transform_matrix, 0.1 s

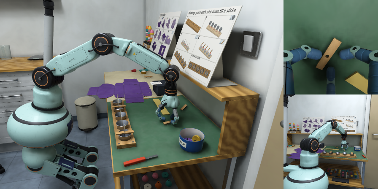R 565 -261 11, 0 0 -100, -20 98 0, 38, tips 0 -27 132, 23 13 133, -23 13 132. Base. Camera 249 -1064 503, 19 91 -38, 98 -21 -1
matrix: -0.979 -0.203 0.000 0.565 -0.203 0.979 0.005 -0.261 -0.001 0.005 -1.000 0.011; gripper: 0.038; thumb: 0.000 -0.027 0.132; index: 0.023 0.013 0.133; middle: -0.023 0.013 0.132
base: 0.000 0.000 0.000

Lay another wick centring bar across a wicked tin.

matrix: -0.979 -0.203 0.001 0.565 -0.203 0.979 0.004 -0.261 -0.002 0.004 -1.000 0.003; index: 0.023 0.014 0.132; middle: -0.023 0.014 0.132
